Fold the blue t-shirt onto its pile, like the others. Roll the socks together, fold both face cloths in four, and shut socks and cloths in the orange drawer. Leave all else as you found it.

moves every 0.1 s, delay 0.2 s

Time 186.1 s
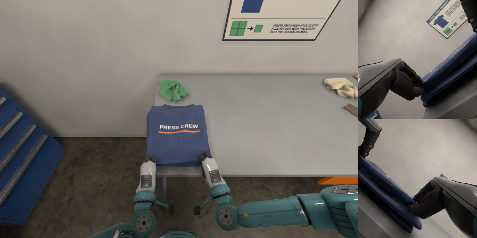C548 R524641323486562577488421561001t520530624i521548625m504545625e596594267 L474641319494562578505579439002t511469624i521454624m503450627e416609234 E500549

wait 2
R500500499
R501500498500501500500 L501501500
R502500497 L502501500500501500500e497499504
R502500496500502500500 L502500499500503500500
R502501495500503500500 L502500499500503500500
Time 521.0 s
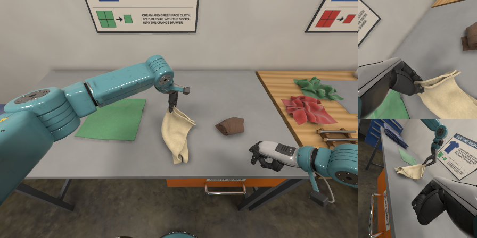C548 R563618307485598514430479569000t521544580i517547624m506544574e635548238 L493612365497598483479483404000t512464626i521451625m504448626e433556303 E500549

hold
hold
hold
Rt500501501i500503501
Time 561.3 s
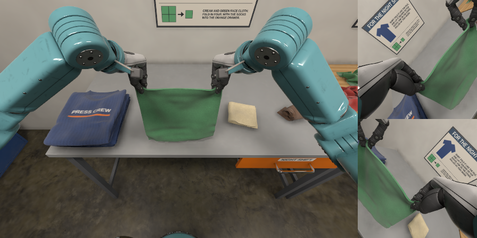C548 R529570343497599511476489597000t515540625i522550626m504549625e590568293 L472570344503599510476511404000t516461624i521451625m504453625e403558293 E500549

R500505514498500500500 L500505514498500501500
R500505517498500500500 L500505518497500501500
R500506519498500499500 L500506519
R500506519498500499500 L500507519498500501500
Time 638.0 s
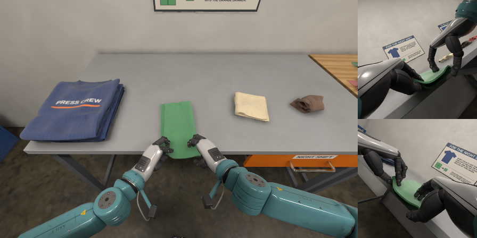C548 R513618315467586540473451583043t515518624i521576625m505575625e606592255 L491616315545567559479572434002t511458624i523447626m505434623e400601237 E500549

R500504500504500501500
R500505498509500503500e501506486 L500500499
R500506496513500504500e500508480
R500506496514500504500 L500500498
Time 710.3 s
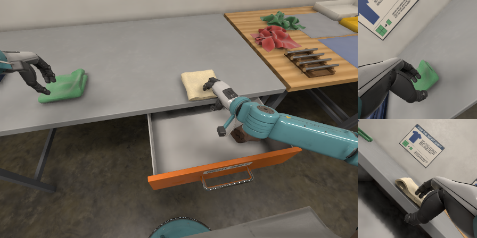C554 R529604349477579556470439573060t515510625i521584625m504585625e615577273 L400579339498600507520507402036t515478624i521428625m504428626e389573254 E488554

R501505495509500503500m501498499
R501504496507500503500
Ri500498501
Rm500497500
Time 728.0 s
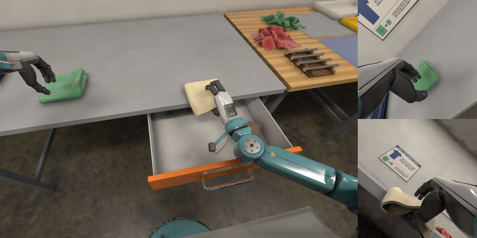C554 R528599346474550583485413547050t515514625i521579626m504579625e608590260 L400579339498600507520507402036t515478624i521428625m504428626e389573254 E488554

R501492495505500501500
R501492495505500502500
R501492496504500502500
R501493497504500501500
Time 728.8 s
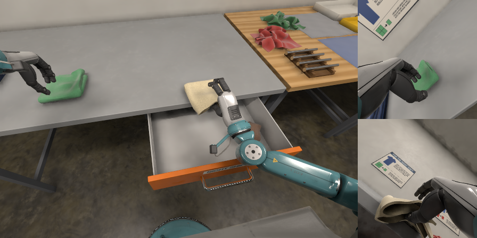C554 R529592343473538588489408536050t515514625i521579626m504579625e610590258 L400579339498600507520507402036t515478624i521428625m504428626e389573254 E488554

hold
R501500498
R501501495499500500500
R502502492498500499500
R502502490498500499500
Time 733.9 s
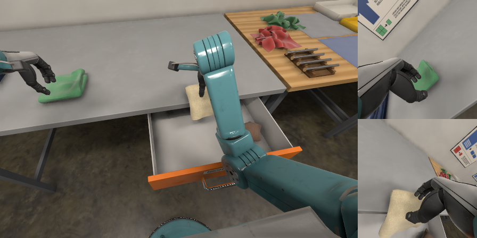C554 R522590348499600501535500594050t515514625i521579626m504579625e537594282 L400579339498600507520507402036t515478624i521428625m504428626e389573254 E488554

R500512501498503500500e503503499
R500512501e508504499
R500510501e509504498
R500507500e509503499
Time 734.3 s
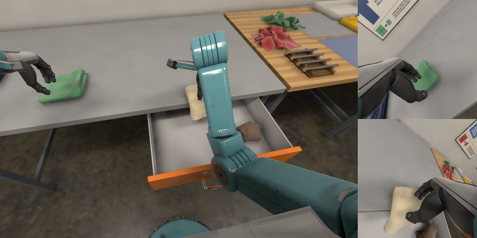C554 R522595348498600495540505591050t515514625i521579626m504579625e537595281 L400579339498600507520507402036t515478624i521428625m504428626e389573254 E488554

R500505500e508503501
hold
R501502500i500501500
hold
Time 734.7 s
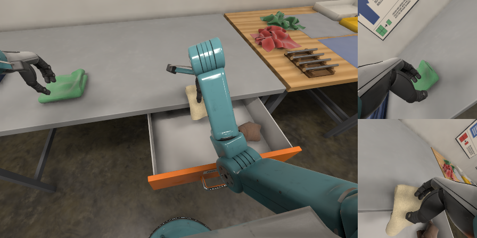C554 R522597349498600496540505591050t515514625i521579625m504579625e540596282 L400579339498600507520507402036t515478624i521428625m504428626e389573255 E488554

hold
R500502500m500501500
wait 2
R500502502i500502500e503499503
R499502505e506498506
R499502507e506496508
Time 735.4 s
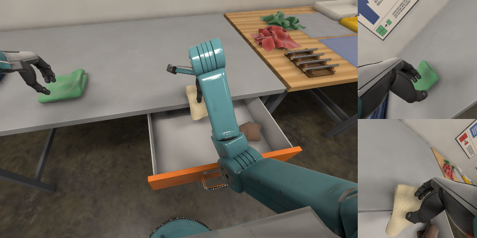C554 R522597349498600496540505591050t515514625i521579625m504579625e540596282 L400579339498600507520507402036t515478624i521428625m504428626e389573255 E488554

R498501510m501502501e505495508
R498501512499499501500e505494510
R497502515e506493512
R496502519500498500500e508491514
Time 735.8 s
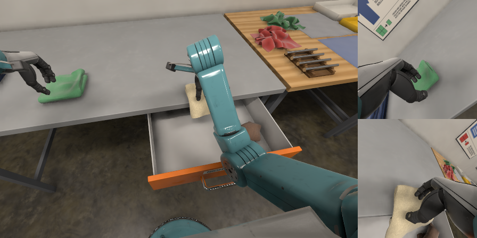C554 R521597353498600495540505592050t515514625i521579625m504579625e543594286 L400579339498600507520507402036t515478624i521428625m504428626e389573255 E488554

R495501521500498500500e509489516
R496501522500498501500m500502500e508488516
R496502522500498501500
R496502518500498500500
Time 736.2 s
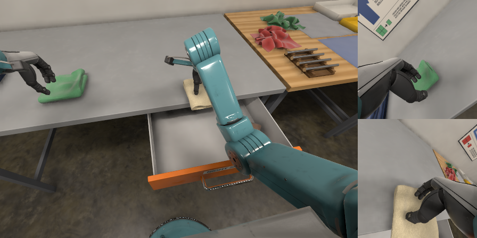C554 R519597361498600495538505592050t515514625i521579625m505579625e546589292 L400579339498600507520507402036t515478624i521428625m504428626e389573255 E488554

R496501514500496500500m499502501
R498501510500492501500i501502500
R500501507500489501500
R501502505500487500500t500501499e516499504
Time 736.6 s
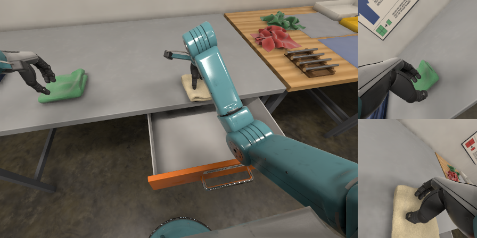C554 R518597367498600495532505595051t515514625i521580625m504580625e546586295 L400579339498600507520507402036t515478624i521428625m504428626e389573255 E488554

R501502504500486500500m500501500e522497506
R501501504500486500500i500501500e523497506
R501501503500486501500e522496506
R501501503500486501500t500499500e522495506
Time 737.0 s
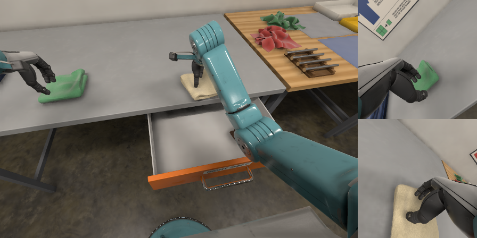C554 R518597369500600495513505599050t515515624i521580625m504579625e553585297 L400579339498600507520507402036t515478624i521428625m504428626e389573255 E488554

R501501502500486501500
R501502501499486500500i500500501e515497503
R501502501499486500500
R502501500499486500500t499499501i500499500m501502500
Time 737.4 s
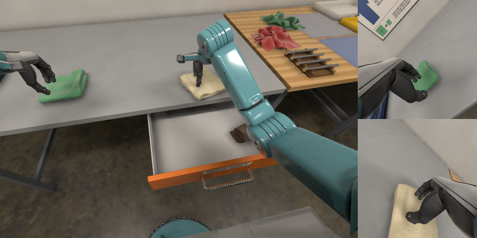C554 R519597369500600495496505600050t516515624i521580625m504579625e559584299 L400579339498600507520507402036t515478624i521428625m504428626e389573255 E488554

R502501500500486501500
R502502500500486500500
R502502500500486500500
R502502500499486500500m500501501
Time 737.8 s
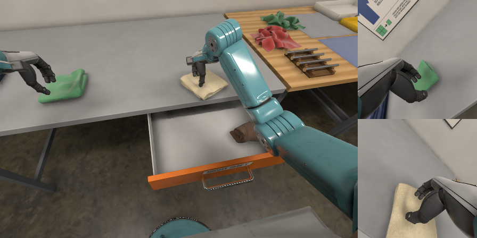C554 R519597369502600495474505596051t515514625i521580625m505580625e565583299 L400579339498600507520507402036t515478624i521428625m504428626e389573255 E488554

R502502499499486500500t499500500
R502501499499486500500
R502502500500486500500i501498500
R502502500500486500500t499500500
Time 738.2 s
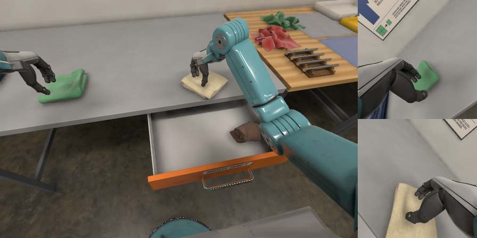C554 R520597369503600495458505591051t515514625i521580625m504579625e567582300 L400579339498600507520507402036t515478624i521428625m504428626e389573255 E488554

R502502500499486500500
R502501500499486500500
R502501500500486500500
R502502499500486500500i500499500
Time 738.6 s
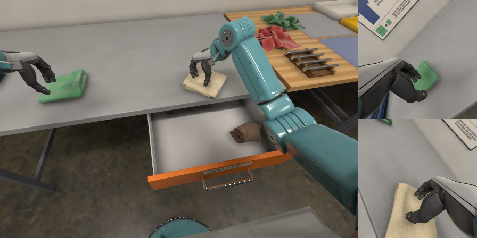C554 R521597369503600496439505579050t515514625i522579625m504579625e570581301 L400579339498600507520507402036t515478624i521428625m504428626e389573255 E488554

R502502499500486500500m499502501
R502502498499486500500
R503502497499486500500m499502500
R503502495500486500500i499498500
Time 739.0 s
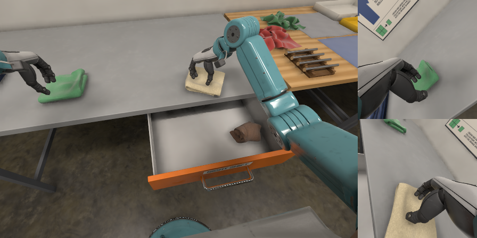C554 R522597369504600497425505565050t515514625i521579625m504579626e572579301 L400579339498600507520507402036t515478624i521428625m504428626e389573255 E488554

R503501494500486500500
R503502494499486500500t500500499
R503502495499487500500m501501500
R502501496500490499500
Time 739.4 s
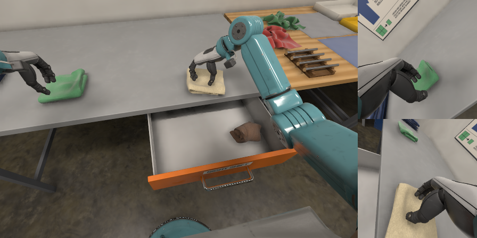C554 R523597367504600498413505549050t515515624i520579625m503580625e574578302 L400579339498600507520507402036t515478624i521428625m504428626e389573255 E488554

R502501497500494499500t500499500
Ri501499499
R501502499499499500500m501500500
hold
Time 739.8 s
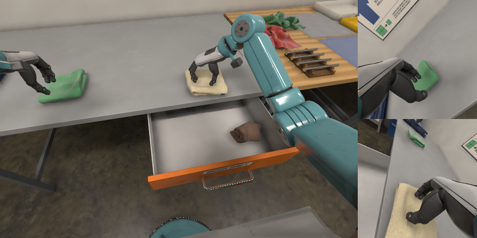C554 R524597366505600498409505541050t515514624i521579625m504580625e574577302 L400579339498600507520507402036t515478624i521428625m504428626e389573255 E488554

Rm500500501
Rt501499501i500500501
R500501499500499500500
R500502497500497499500
R500502494500495499500
R500502491500493500500
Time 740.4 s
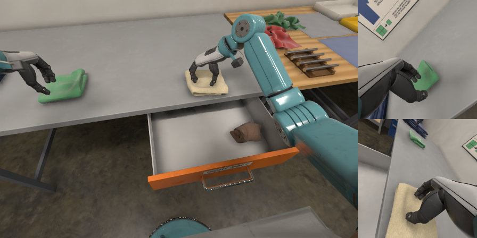C554 R524597365504600498408505540051t515514625i521579625m504580626e574577302 L400579339498600507520507402036t515478624i521428625m504428626e389573255 E488554

R501502489499492500500m500499500
R501502488499493500500
R501502487t501500500
R500502487500498499500
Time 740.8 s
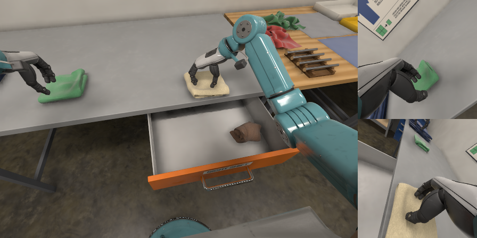C554 R524597362505600499405505531050t515514625i521579626m504579626e576578301 L400579339498600507520507402036t515478624i521428625m504428626e389573255 E488554

R500502487t500501500i500501500
R501502487
R502502487499499500500
R501502486
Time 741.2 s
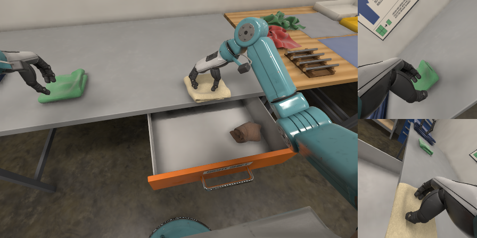C554 R524597357505600499404505529050t515514625i521579625m504579626e578581299 L400579339498600507520507402036t515478624i521428625m504428626e389573255 E488554

R501502487m500500499
R501502490
R501501494t500500499
Rm501500500
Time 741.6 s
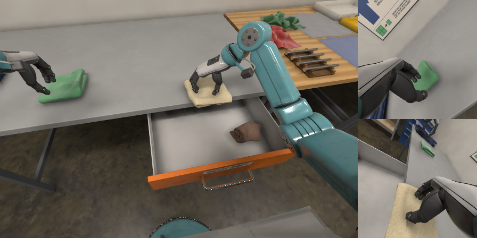C554 R525597351505600499404505528050t515515625i521579625m504579625e580583296 L400579339498600507520507402036t515478624i521428625m504428626e389573255 E488554

hold
R500502499500499500500m500500501
Ri501500500
Rt500500501
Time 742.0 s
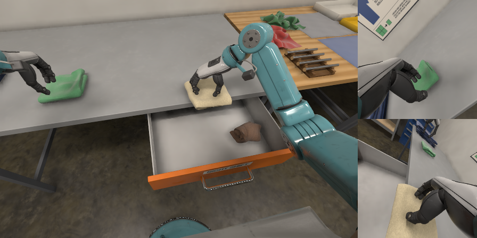C554 R525597350505600499404505528050t515514624i521579625m504579625e580583296 L400579339498600507520507402036t515478624i521428625m504428626e389573255 E488554

R500501500
R500499500
R500494500i500501500
R500488500500501500500
R500485499500501501500
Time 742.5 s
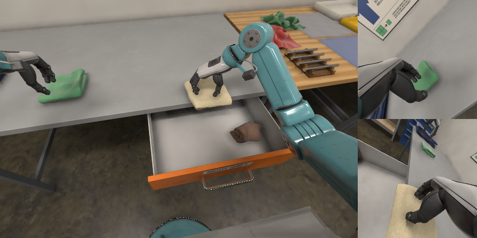C554 R525597350505600499404505527050t515514625i522579625m504579625e580583296 L400579339498600507520507402036t515478624i521428625m504428626e389573255 E488554

R500487499500501501500
R501493500i500499500
hold
hold
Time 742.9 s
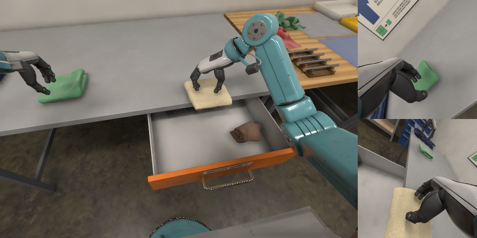C554 R525591350504600499404504529050t515514625i522580625m504579626e580581298 L400579339498600507520507402036t515478624i521428625m504428626e389573255 E488554

hold
R500499500501503502500t500496500i500504500m500504500
R500497500502507504500t500490500i500510500m500510500
R501496499503510506500t500485500i500515500m500515500
R501495498503513507500t500484500i500516500m500516500
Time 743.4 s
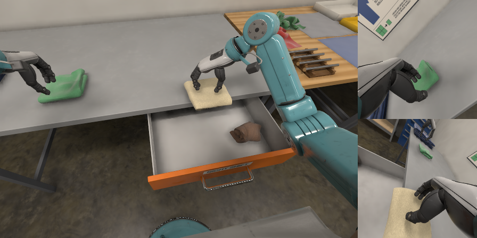C554 R525591350503600499405503530051t515514625i521580625m504580626e580581297 L400579339498600507520507402036t515478624i521428625m504428626e389573254 E488554

R501496497503514507500
R501496497504514507500
R501498497505513508500
R502500496506512508500
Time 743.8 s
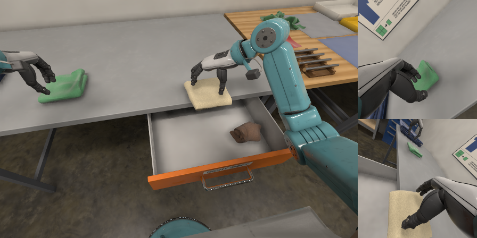C554 R525589350494600504412493546088t515496625i522599626m504598626e583586293 L400579339498600507520507402036t515478624i521428625m504428626e389573254 E488554

R502501495507512507500
R502501495507512507500
R501502493508512508500e498519473
R502502493508512508500e496519471
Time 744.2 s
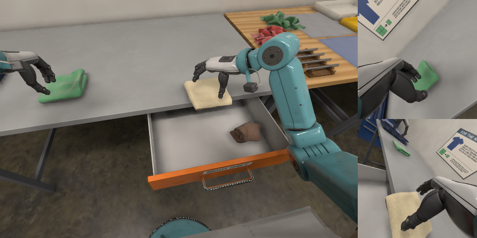C554 R525589348483597516425477562090t515494625i522599626m504600626e585594282 L400579339498600507520507402036t515478624i521428625m504428626e389573254 E488554

R503502492508512507500
R502502492508512507500
R502502492508512507500
R502502492508512507500
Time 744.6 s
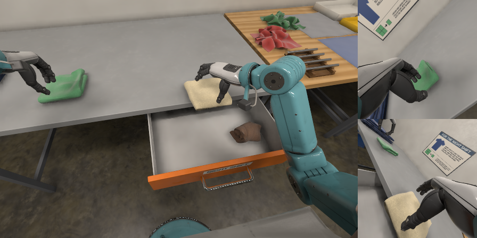C554 R526589346477592531441461570090t515494625i522599626m504600626e584602269 L400579339498600507520507402036t515478624i521428625m504428626e389573255 E488554

R503504491509511507500
R503506490511509507500
R504508489512508506500
R504511489512509506500
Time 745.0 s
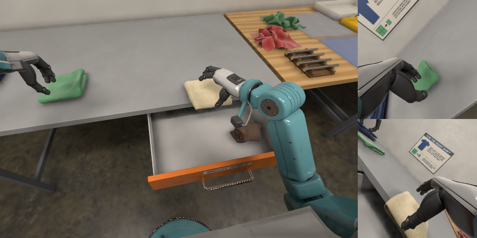C554 R527590343473585546458447573090t515494625i522599626m504600626e580608252 L400579339498600507520507402036t515478624i521428625m504428626e389573254 E488554

R504513490513509506500e490503450
R503516492513508505500e493499455
R502519495513507505500e489497460
R501520497513507505500e483497466
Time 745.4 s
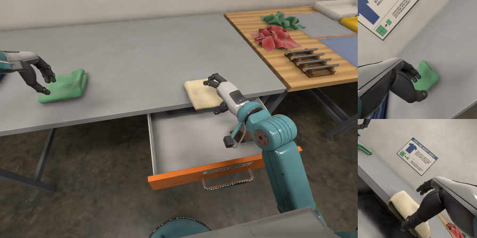C554 R529594339473572564472430566090t515495625i522599626m504600626e576609232 L400579339498600507520507402036t515478624i521428625m504428626e389573255 E488554

R499518499511505504500
R499515500508503503500
R499509501
hold
